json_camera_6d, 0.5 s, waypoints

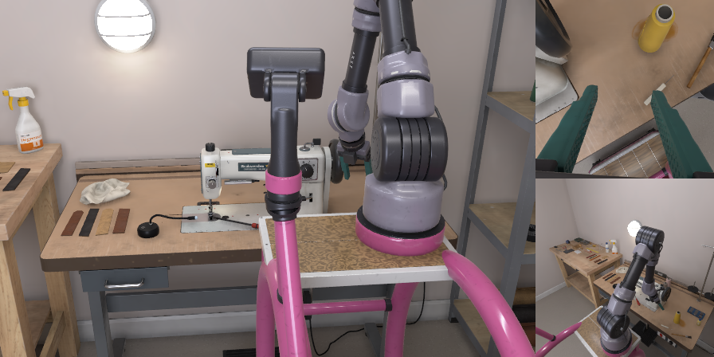R 257 -4 1617, 22 66 72, 88 19 -44, 56. Camera 822, 0 -92 -40
{"arm": {"position": [0.257, -0.004, 1.617], "rotation": [0.429, -0.729, 0.533, 0.877, 0.195, -0.439], "gripper": 0.056}}

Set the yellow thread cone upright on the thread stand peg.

{"arm": {"position": [0.338, 0.001, 1.661], "rotation": [0.372, -0.740, 0.560, 0.909, 0.168, -0.381], "gripper": 0.056}}
